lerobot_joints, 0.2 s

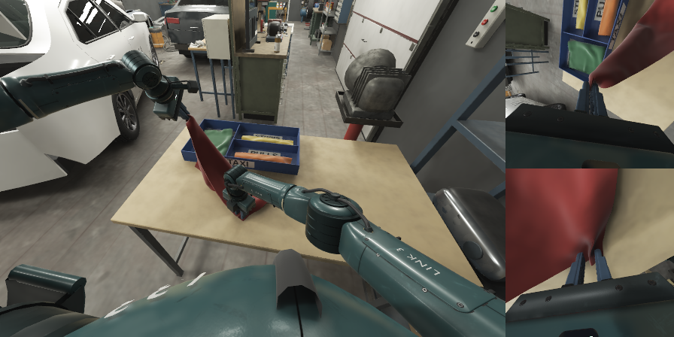R joints 61 -22 -95 30 -110 70 84, 466 124 16, 1 0 -100, -47 -88 0, 19. L joints 97 57 -96 90 73 -61 -52, 618 332 326, 57 1 -82, -82 0 -57, 4. Torso joints 499. Base. Head 10 45. Camera 109 14 629, 70 12 -71, 17 -98 0
{"right_j1.pos": 60.6, "right_j2.pos": -21.8, "right_j3.pos": -95.4, "right_j4.pos": 29.5, "right_j5.pos": -110.1, "right_j6.pos": 69.5, "right_j7.pos": 84.4, "right_grip.pos": 18, "left_j1.pos": 97.3, "left_j2.pos": 56.6, "left_j3.pos": -96.2, "left_j4.pos": 89.5, "left_j5.pos": 73.0, "left_j6.pos": -61.3, "left_j7.pos": -51.7, "left_grip.pos": 4, "t1.pos": 498.7, "forward.pos": 0.0, "left.pos": 0.0, "turn_left.pos": 0.0, "pan.pos": 10.0, "tilt.pos": 45.0}

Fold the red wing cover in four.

{"right_j1.pos": 60.3, "right_j2.pos": -22.3, "right_j3.pos": -95.5, "right_j4.pos": 28.5, "right_j5.pos": -110.1, "right_j6.pos": 69.1, "right_j7.pos": 83.9, "right_grip.pos": 13, "left_j1.pos": 97.3, "left_j2.pos": 56.5, "left_j3.pos": -96.2, "left_j4.pos": 89.4, "left_j5.pos": 73.1, "left_j6.pos": -61.3, "left_j7.pos": -51.9, "left_grip.pos": 2, "t1.pos": 498.4, "forward.pos": 0.1, "left.pos": 0.1, "turn_left.pos": 0.0, "pan.pos": 10.0, "tilt.pos": 45.0}
